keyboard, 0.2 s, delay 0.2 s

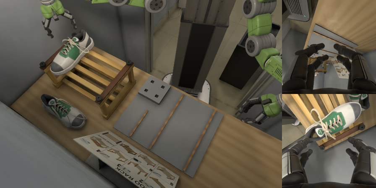R -411 676 753, 0 100 0, -89 0 -46, 100, tips 19 -58 147, 18 58 147, -18 58 147, -18 -58 147. L 429 848 365, -57 82 3, -5 0 -100, 23, tips 18 19 146, 18 -19 146, -18 -8 147, -18 31 147. Base. Camera 1024, -4 87 49, 100 4 0

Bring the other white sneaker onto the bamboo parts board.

R> a1 w1 x1 L> a1 w1 x1 B -15 -51 6.3
